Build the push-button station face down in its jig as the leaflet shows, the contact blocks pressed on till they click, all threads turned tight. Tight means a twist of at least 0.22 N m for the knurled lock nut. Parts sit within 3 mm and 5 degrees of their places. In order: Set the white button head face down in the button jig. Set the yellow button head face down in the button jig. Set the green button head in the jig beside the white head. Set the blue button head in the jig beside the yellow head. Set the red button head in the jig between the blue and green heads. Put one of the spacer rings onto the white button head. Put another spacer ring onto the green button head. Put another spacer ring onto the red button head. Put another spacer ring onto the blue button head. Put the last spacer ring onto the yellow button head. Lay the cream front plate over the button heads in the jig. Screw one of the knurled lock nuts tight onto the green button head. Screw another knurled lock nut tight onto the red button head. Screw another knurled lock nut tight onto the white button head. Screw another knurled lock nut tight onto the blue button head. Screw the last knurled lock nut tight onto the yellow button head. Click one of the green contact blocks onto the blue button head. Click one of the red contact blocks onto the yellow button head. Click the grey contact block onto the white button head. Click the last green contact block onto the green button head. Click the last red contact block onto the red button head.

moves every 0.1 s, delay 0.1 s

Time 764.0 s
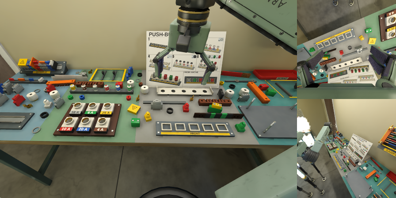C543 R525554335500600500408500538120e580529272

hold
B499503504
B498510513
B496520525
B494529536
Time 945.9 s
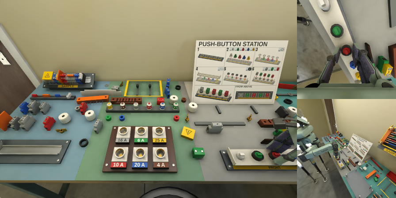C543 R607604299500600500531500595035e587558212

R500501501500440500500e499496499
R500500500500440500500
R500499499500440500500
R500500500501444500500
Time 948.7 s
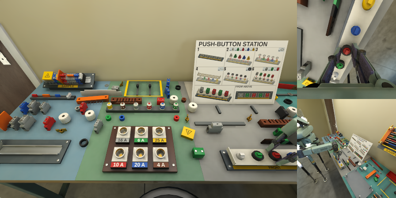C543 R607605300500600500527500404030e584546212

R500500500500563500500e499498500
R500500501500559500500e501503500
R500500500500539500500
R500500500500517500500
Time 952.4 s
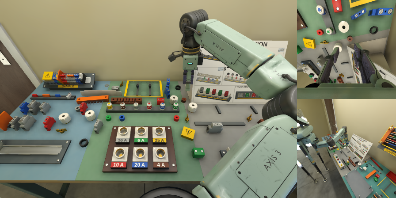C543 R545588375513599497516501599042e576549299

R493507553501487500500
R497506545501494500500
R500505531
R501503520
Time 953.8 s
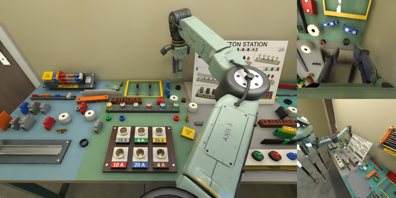C543 R541591403514599501491500600042e559552318

R508538501500507500500
R508540501500505500500
R506534501
R504523500
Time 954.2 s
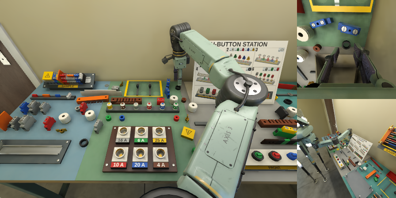C543 R544605403514599500501500600042e562558318

R502516499500500500481
R501509500
hold
hold
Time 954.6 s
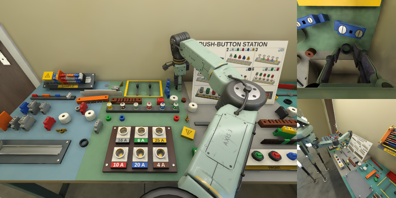C543 R545613403514599500501500600039e563562317

hold
R500500500
hold
R500500500500500500490
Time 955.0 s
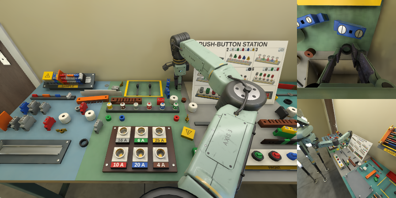C543 R545613403514599500501500600031e563562317

hold
hold
R500494500
R499486500
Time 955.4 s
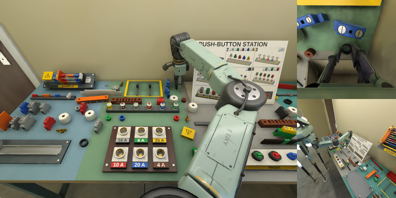C543 R545613403514599500501500600030e563562317

R497472500
R495461499
R493451497
R493450493
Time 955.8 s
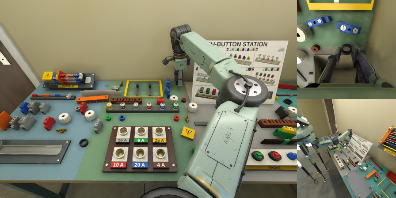C543 R544603403514599500501500600030e562557318

R495463480
R500479465500502500500
R509493451500505500500
R516497444499509500500e539493455
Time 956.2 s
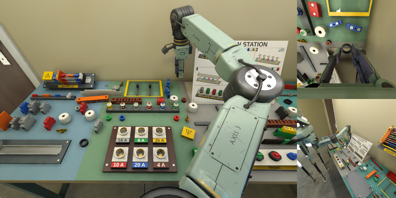C543 R542587395514599501502499600030e564549313

R521500438499513501500e537487448
R524501439498515501500
R526502438498515501500
R526501438499516501500
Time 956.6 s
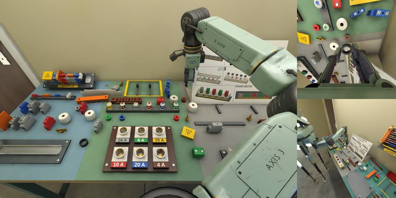C543 R549586372514599499517499599030e579544292

R526501438499516500500
R526501438499516500500
R526501439499515501500
R525501439499515501500
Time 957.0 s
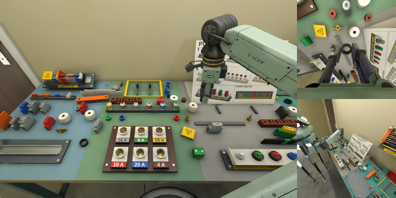C543 R560586347514599496538499593030e588543268

R525501439499515501500
R525502439499516500500
R526504439499516500500e493496432
R525509442499515500500e486493433
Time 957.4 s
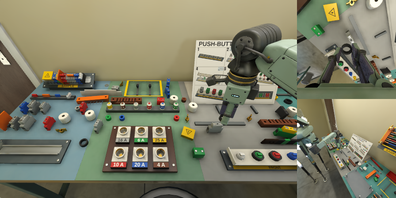C543 R570587322512599494556499583030e591545242

R521517450499513501500e487501443
R515524462499509501500
R508524479499505500500
R503520492
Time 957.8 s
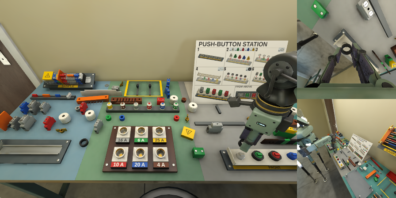C543 R577592303510599491569500572030e586546219

R501512499
R500506500
R500502500
hold
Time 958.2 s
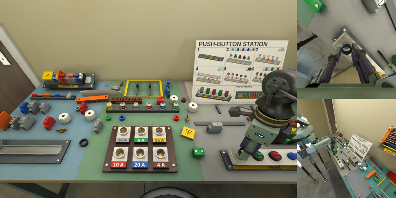C543 R579599300510599490571500570030e586548217

hold
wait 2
R500503501
R500506501
R500508501
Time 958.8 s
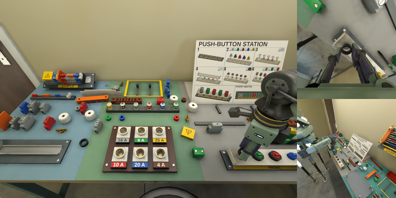C543 R579600300510599490571500570030e587549217

R499509500
R499509500
R500507500
R500504500
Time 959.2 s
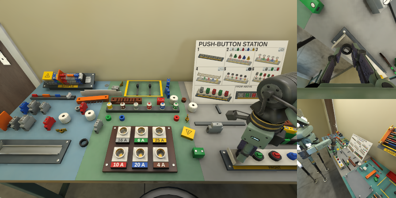C543 R579603300510599490571500570030e587550217

hold
hold
R500501500500500500510
R500501500500500500508
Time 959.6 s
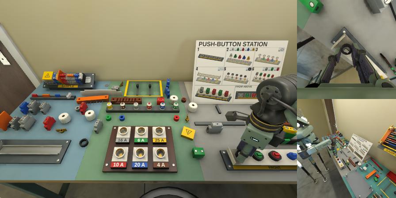C543 R579604300510599490571500570031e587551217

hold
hold
R500497500
R500492500
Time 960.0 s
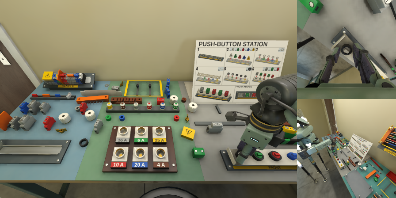C543 R579604300510599490571500570038e587551217

R500488500500498500500
R501488500501494501500
R500491500501486502500
R500496500502475503500e496499491
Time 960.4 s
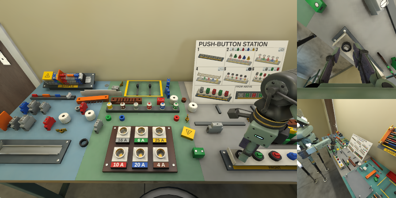C543 R579599300510599492567500574038e587550217

R500499500502465504500e496502488
R500500500503456505500e496506487
R500500501502454506500e499510490
R500500500501458506500e501511495
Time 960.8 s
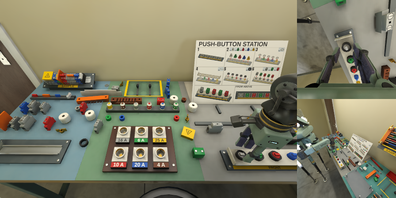C543 R579599300506600499521500598038e586551212

R500502500500467505500e500504497
R500506500500477503500e498497497
R500509500500487501500e498497498
R500511500
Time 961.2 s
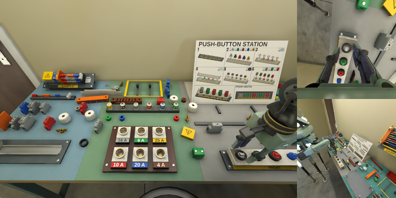C543 R579600300501600500481500598038e585553211

R500510500500499500484
R500505500
hold
hold
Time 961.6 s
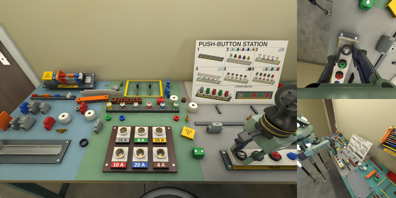C543 R579603300500600500477500597031e585554210

hold
hold
hold
R500500500500500500490
